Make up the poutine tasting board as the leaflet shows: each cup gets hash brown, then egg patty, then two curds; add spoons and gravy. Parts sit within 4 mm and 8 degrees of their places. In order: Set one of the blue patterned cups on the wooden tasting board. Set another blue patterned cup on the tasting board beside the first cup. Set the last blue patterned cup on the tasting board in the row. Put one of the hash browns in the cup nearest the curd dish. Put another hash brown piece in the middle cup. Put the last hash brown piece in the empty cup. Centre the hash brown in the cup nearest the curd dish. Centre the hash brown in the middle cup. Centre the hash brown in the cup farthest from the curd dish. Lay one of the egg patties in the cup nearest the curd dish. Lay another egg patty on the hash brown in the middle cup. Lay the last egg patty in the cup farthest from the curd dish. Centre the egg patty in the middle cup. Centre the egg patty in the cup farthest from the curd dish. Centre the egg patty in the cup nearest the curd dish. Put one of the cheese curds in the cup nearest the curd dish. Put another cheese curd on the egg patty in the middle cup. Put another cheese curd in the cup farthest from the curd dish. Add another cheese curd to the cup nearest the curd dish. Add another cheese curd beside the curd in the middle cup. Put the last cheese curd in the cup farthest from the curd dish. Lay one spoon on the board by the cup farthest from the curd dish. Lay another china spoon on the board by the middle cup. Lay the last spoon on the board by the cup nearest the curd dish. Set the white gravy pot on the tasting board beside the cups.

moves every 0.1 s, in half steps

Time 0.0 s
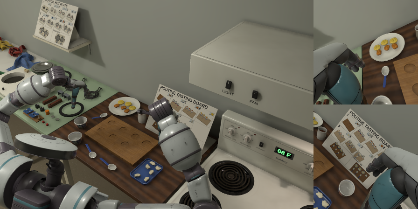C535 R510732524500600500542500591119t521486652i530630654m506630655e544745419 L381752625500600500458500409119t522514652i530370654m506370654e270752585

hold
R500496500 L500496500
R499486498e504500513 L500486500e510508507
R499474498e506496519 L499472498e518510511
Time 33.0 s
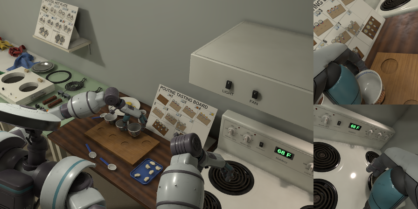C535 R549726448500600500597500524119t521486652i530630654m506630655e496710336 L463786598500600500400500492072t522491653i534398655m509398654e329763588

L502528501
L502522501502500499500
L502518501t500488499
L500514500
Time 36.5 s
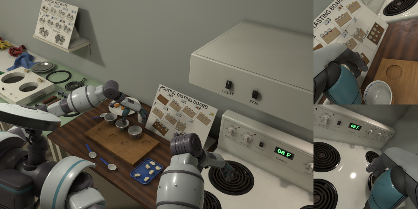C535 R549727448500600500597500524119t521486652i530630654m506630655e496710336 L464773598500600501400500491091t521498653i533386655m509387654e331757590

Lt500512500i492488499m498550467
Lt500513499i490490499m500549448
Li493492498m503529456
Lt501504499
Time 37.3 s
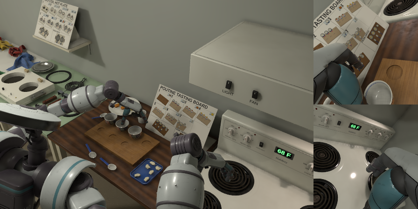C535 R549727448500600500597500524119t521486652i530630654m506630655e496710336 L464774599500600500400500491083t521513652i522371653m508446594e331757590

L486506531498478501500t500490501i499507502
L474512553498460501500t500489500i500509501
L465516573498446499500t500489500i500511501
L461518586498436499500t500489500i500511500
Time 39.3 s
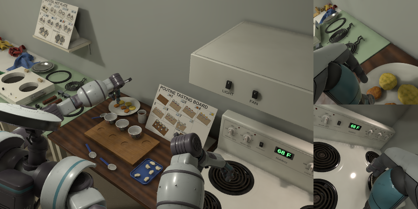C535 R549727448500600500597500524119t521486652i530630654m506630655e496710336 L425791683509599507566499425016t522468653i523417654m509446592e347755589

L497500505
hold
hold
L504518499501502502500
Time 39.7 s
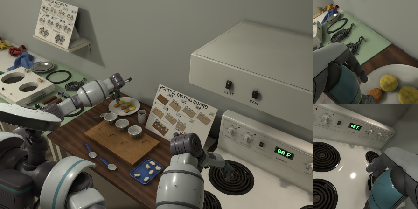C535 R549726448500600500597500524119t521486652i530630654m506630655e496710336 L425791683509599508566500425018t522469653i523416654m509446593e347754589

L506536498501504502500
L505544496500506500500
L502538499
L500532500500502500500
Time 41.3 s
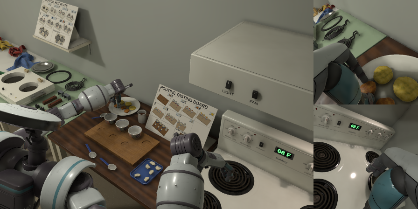C535 R549726448500600500597500524119t521486652i530630654m506630655e496711336 L426801683508599507564500423012t521465653i523419654m509446583e348759587

Lt500499500m500499500
L500498500m500500502
Li500502500
hold
L500498500t500498500
L500496500i500502500
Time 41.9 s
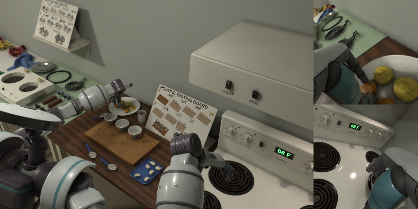C535 R549726448500600500597500524119t521486652i530630654m506630655e496711336 L426800683508599507564500423011t521465653i523419654m509446585e348759587

L500496500
L500496500t500498500
L500494500t500498500i500502500
L500490500
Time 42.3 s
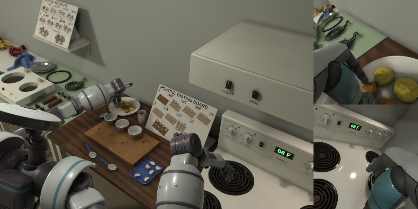C535 R549727448500600500597500524119t521486652i530630654m506630655e496711336 L426799683508599507564500423009t522463653i523421654m509446585e348759588

L500484500t500498500i500502500
L499478498t500498500i500502500e495484506
L501466496500502500500m500500508
L501472496t499497500i500504500
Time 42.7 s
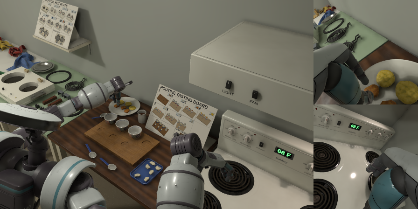C535 R549726448500600500597500524119t521486652i530630654m506630655e496710336 L426794683508599508563501423005t522460653i524423655m509446586e347756589

L501488498500502500500t499497500
Lt499497500i500504500
Lt500497500i500504500
Lt500497500i500504500
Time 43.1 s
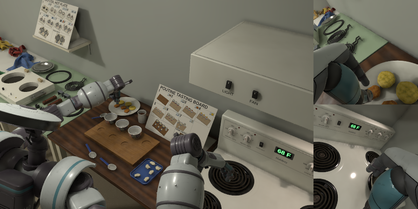C535 R549727448500600500597500524119t521486652i530630654m506630655e496710336 L426793682508599507563501422000t521457653i524427655m509446592e346756589

Lt500497500i500504500
Lt500497500i500504500
Lt500497500i500504500
L500500500t500502500i499496500
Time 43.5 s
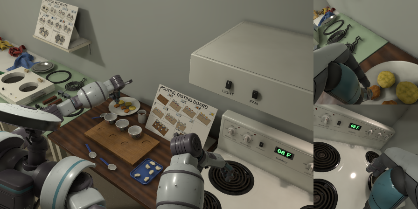C535 R549726448500600500597500524119t521486652i530630654m506630655e496710336 L426793682508599507563501422000t521454653i524431655m509446592e346756589

L500498500t500507500i499492500
L500494500t500511500i499488500
L500478500498500501500t500512500i498488500
L500460500497500503500t500510500i499490500
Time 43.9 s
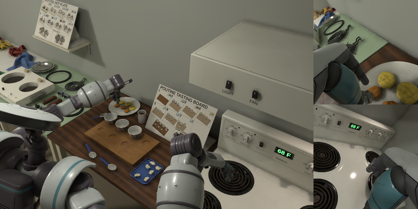C535 R549727448500600500597500524119t521486652i530630654m506630655e496710336 L426791682508599507563500422009t521463653i523421655m509446593e347755589

L501436502494500508500
L503424503491500511500
L503428503491500511500
L502452501492500509500
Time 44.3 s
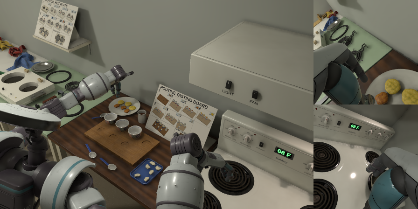C535 R549726448500600500597500524119t521486652i530630654m506630655e496710336 L426776682502600501563500422018t521469653i523415655m509446593e353745590

L500478500
hold
hold
hold
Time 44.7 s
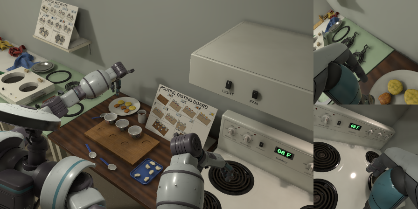C535 R549726448500600500597500524119t521486652i530630654m506630655e496710336 L426774682500600500563500422018t521469653i523415655m509446593e355743590

hold
Lt500505501i499493501
Lt500518503i498479502
Lt500532502i499467501
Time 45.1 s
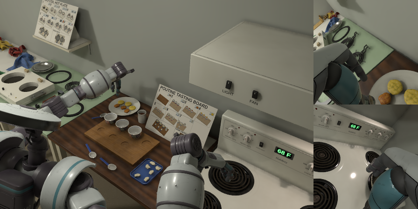C535 R549727448500600500597500524119t521486652i530630654m506630655e496710336 L426773682500600500563500422027t521474654i522407656m509446593e355742590

Lt501535499i500467498
Lt501529496i501475495
Lt500516496
Li500494498
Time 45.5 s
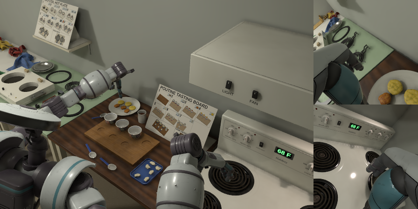C535 R549726448500600500597500524119t521486652i530630654m506630655e496710336 L426773682500600500563500422078t522509653i522375654m509446593e355742590

hold
Lt500501500
Lt500496501i500501500
L500512500500506500500t500490502i499505501
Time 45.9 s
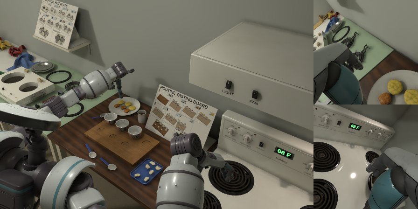C535 R549727448500600500597500524119t521486652i530630654m506630655e496710336 L426773682500600500563500422083t521513652i522374654m509446593e355742590

L499532502500514500500t500487501i499508500e478516502
L497560503500524500500t500487500i500507499e461532503
L495580504500532500500t500489500i500507499e450546500
L495576504499530498500t500490500i500507499
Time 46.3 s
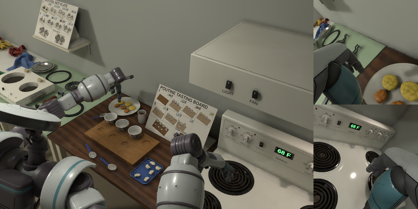C535 R549727448500600500597500524119t521486652i530630654m506630655e496711336 L426785683499600500549500413061t522497653i522386655m509446593e348749590

L497556503499524498500t500490499i500509500
L500530500501514498500t500490494i500510496
L499512498t502489487i501511491
Lt502489483i502510486
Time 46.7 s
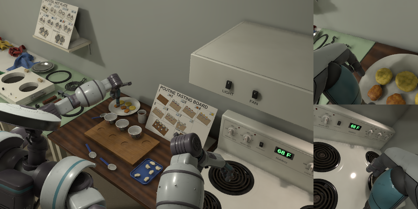C535 R549726448500600500597500524119t521486652i530630654m506630655e496710336 L425793683500600500539500408044t522486650i522397653m509446593e343754590

L500502500i503509484
Lt501494491i503509489
Lt500493497i501504495
Lt500496498i500504499
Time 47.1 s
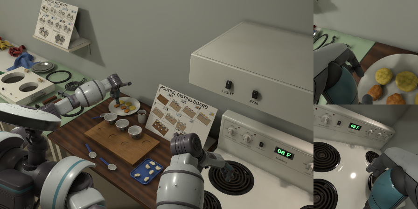C535 R549727448500600500597500524119t521486652i530630654m506630655e496710336 L425793683500600500539500408026t524474634i525410635m509446593e343754590

Li500503500
L500504500
L500522500498502501500t500499500
L500540500i500501500
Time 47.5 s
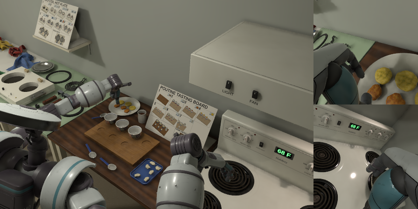C535 R549726448500600500597500524119t521486652i530630654m506630655e496710336 L425793683500600500539500408022t524472633i525413635m509446593e343755589

L500548500t500498500i500502500m500500497
L500540500t501500500i500501500m500500501
L500522500i500499500m500500501
hold
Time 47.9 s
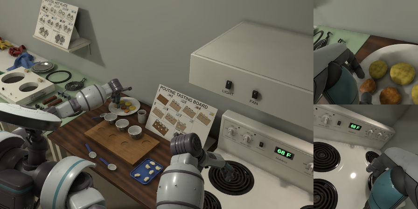C535 R549727448500600500597500524119t521486652i530630654m506630655e496710336 L425803683500600499538499407020t524471633i525414635m509446593e344758588

Li500499500
hold
L500502500t499499500
L500506500
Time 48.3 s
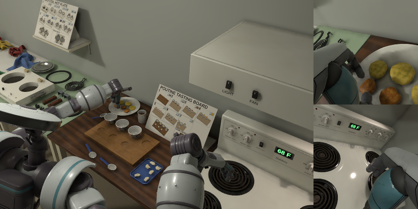C535 R549727448500600500597500524119t521486652i530630654m506630655e496710336 L425803683500600499538499407021t524471633i525413635m509446593e344758588

L500508500
L500508500
L500508500
L500508500
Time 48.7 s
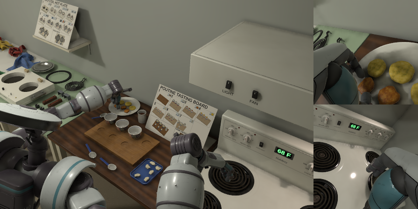C535 R549727448500600500597500524119t521486652i530630654m506630655e496710336 L425805683500600499538499407021t524471633i525413635m509446593e344759588

L500506500
L500504500
hold
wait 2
Lt500497500i500504500
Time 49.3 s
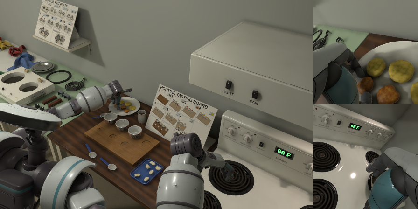C535 R549727448500600500597500524119t521486652i530630654m506630655e496710336 L426805683500600499538499408021t524471633i525413635m509446593e344760588

Lt500495500i500505500
hold
Li500505500
Li500505500
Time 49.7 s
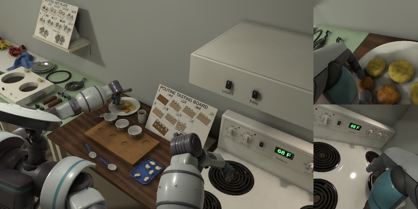C535 R549727448500600500597500524119t521486652i530630654m506630655e496710336 L426805683500600499538499407014t524466633i526418635m509446593e344760588

Lt500503500i500501500
Lt500500499i500501499m500500497
Lt501499499m500501496
Lt501497499i501503499
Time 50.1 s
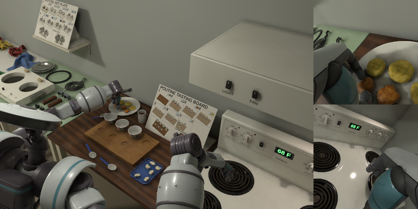C535 R549727448500600500597500524119t521486652i530630654m506630655e496710336 L426805683500600499538499408014t524467633i526419635m509446591e344760588

Lm500500496
Lm500500496
L500498500t500498499i500503499m500500496
L500494500m500500497
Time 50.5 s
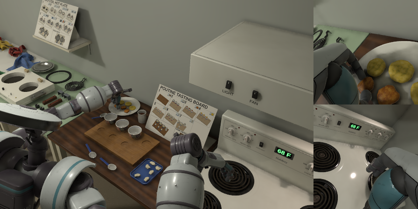C535 R549726448500600500597500524119t521486652i530630654m506630655e496710336 L425805683500600499538499408013t524466633i526420635m509446586e344760588

L500492500t500498499m500499497
L500488500e495488504
L500484500
L500468500
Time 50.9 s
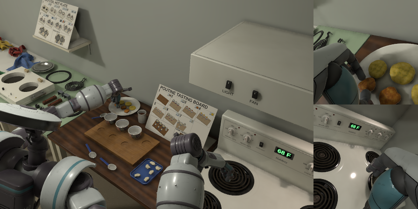C535 R549727448500600500597500524119t521486652i530630654m506630655e496710336 L425802683500600500538500408012t524465633i526421635m509445583e343758589

L500454500500502500500
L507440490500510500500
L517438472500522500500
L531450449500540500500
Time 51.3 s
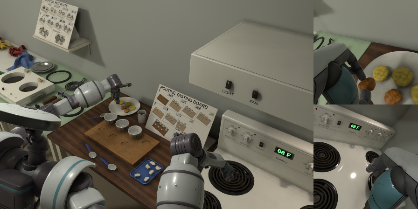C535 R549727448500600500597500524119t521486652i530630654m506630655e496710336 L427791680500600500530500405012t524465633i526421635m509445583e341754590

L542470429498556501500e449504502
L550486415498566501500e446510501
L553492410498572499500e449514498
L554496407497574497500e460516497
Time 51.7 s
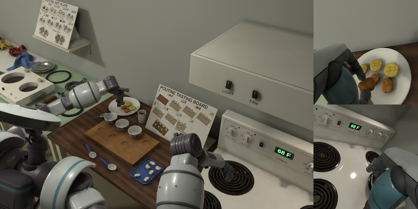C535 R549727448500600500597500524119t521486652i530630654m506630655e496711336 L437787663499600500485500401012t524465633i526421635m509445583e330756590

L556494407497574497500e470512496
L556496407498572499500e480510497
L556494407498572499500e491508496
L554494407495574497500e499506498
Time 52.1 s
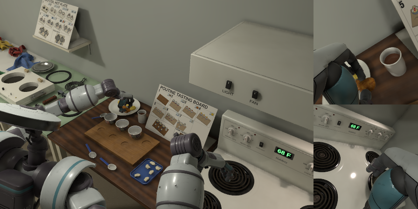C535 R549727448500600500597500524119t521486652i530630654m506630655e496710336 L449786643498600501436500423012t524465633i526421635m509445583e326758589

L555492409495574497500e508504498
L555496409497572497500e520506498
L557496409497572497500e530506497
L556496407496572499500
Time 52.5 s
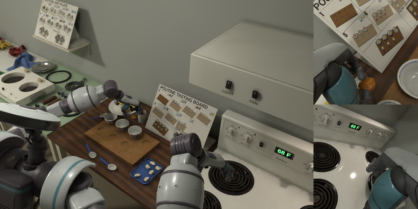C535 R549726448500600500597500524119t521486652i530630654m506630655e496710336 L461784624499600501406500467012t524465633i526421635m509445583e330759589

L556496407496574499500
L558494406498574499500
L556494407498572499500
L556494407498572499500
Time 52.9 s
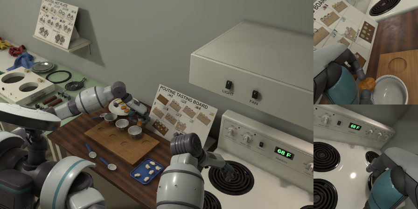C535 R549726448500600500597500524119t521486652i530630654m506630655e496710336 L472783604500600501402500520012t524465633i526421635m509445583e343759588

L556494407496572501500
L557496409496572501500e599486482
L557498410498570501500
L546518422498560501500
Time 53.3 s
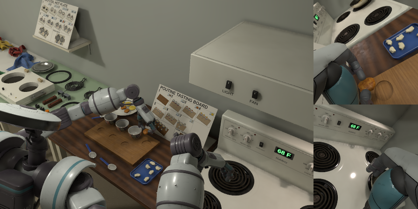C535 R549727448500600499597500524119t521486652i530630654m506630655e496710336 L484782585500600500426500567012t524465633i526421635m509445583e362757584

L535542440498544501500
L519556465498526501500
L508552485500512500500
L503534497500504500500
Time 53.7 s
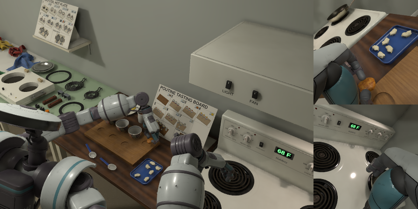C535 R549727448500600500597500524119t521486652i530630654m506630655e496710336 L489792576500600500443500582012t524465633i526421635m509445583e371761580

L502514499
hold
L499500498
hold
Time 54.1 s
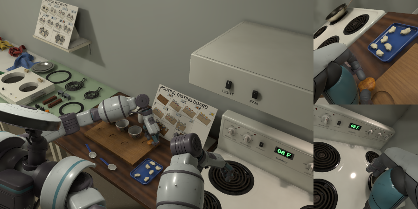C535 R549727448500600500597500524119t521486652i530630654m506630655e496710336 L489794576500600499443500582012t524465633i526421635m509445583e372762579

L500508500
L502520501
L502526501502502499500
L502524499e499504498
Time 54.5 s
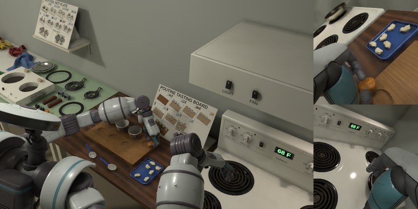C535 R549727448500600500597500524119t521486652i530630654m506630655e496710336 L489797576500600500443500582012t524465633i526421635m509445583e372764578

L502520499e498502501
L500516500t499499499i501503499
L500512500
L501504502
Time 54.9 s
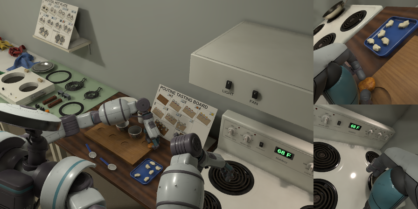C535 R549726448500600500597500524119t521486652i530630654m506630655e496711336 L490801576500600500444500583012t524465633i526421635m509445583e372764578

hold
hold
Lt499499500
Lt500499500i500502500
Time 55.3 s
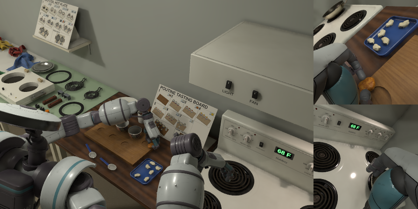C535 R549727448500600500597500524119t521486652i530630654m506630655e496711336 L490801576500600500444500583012t524465633i527421635m509445583e372764578

Lt501500500i500499500
Lt500501500
hold
Lt500502500i500498500
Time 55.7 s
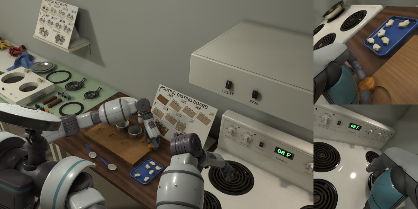C535 R549727448500600500597500524119t521486652i530630654m506630655e496711336 L490801576500600500444500583013t524466633i527420635m509445583e372764578

Lt500504500i499495500m500500503
Lt501505500i499494500m500500506
Lt500503500i499495500m500500507
Lm500500506
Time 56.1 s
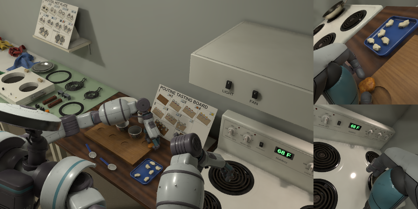C535 R549727448500600500597500524119t521486652i530630654m506630655e496711336 L490801576500600500444500583020t524471633i526414635m509446588e372764578

Lm500500504
hold
hold
L500498500m500500501
L500496500
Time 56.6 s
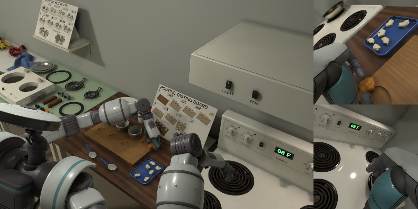C535 R549727448500600500597500524119t521486652i530630654m506630655e496711336 L490801576500600500444500583020t524470633i525413635m509446592e372764578

L500484500
L500470500
L500446500
L499426498
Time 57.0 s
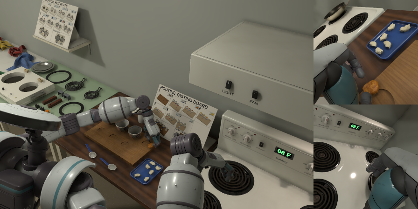C535 R549727448500600500597500524119t521486652i530630654m506630655e496711336 L490796576500600500444500583020t524470633i525413635m509446593e372762579

L500412500
L500414500e512452511
L500432500e507458508
L500452500
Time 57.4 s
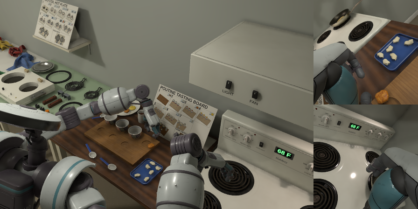C535 R549726448500600500597500524119t521486652i530630654m506630655e496710336 L490777576500600501444500583020t524470633i525413635m509446593e374753581

L501474502
hold
L500498500
hold
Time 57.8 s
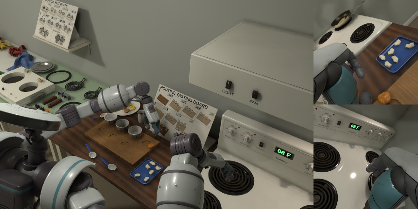C535 R549727448500600500597500524119t521486652i530630654m506630655e496710336 L490773576500600500444500583020t524470633i525413635m509446593e374751582

hold
Lt501501502i499498503
Lt501508511i497488513
Lt501524520i496473519
Lt499532518i497464514
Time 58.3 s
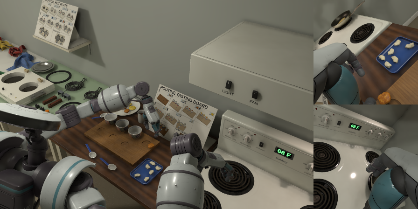C535 R549727448500600500597500524119t521486652i530630654m506630655e496710336 L490773576500600500444500583036t525479644i522400649m509446593e374751582

Lt500535508i499471504
Lt497522500
hold
hold
hold
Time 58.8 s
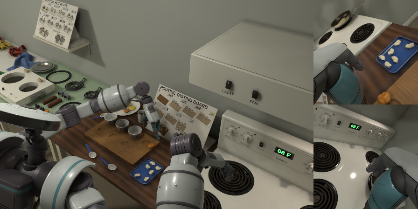C535 R549727448500600500597500524119t521486652i530630654m506630655e496710336 L490773576500600500444500583082t522513652i521376654m509446593e374751582

hold
L500514500497494503500t499498500i500503500
L498530501495484506500t499495501i500507500
L499548502492474509500t500492501i500509500
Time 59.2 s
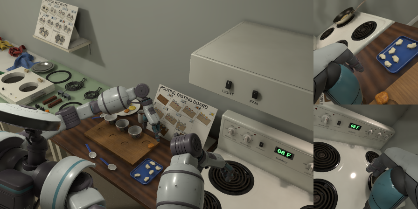C535 R549727448500600500597500524119t521486652i530630654m506630655e496710336 L489777576497600498437500578076t521510653i521382656m509446593e374753581

L499554502492470509500t500490501i500507499
L499548502492474509500t500489500i500507499
L498534501495480506500t500489500i500508500
L498516501t500489500i500510500
